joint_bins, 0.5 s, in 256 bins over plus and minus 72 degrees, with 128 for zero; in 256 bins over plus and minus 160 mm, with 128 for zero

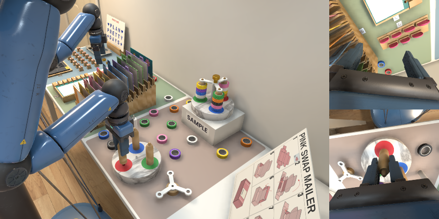R joints -8 -37 136 0 -100 15, 212 -196 976, 0 0 -100, 12 99 0, 26. L joints 15 15 103 0 -113 -60, 512 332 1049, 9 3 -100, 70 71 8, 94. Torso joints 832. Base. Camera -135 -709 1573, 60 55 -58, 68 -73 1

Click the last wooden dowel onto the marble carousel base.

128 129 122 128 133 128 38 128 128 127 128 128 128 255 128 128 128 128
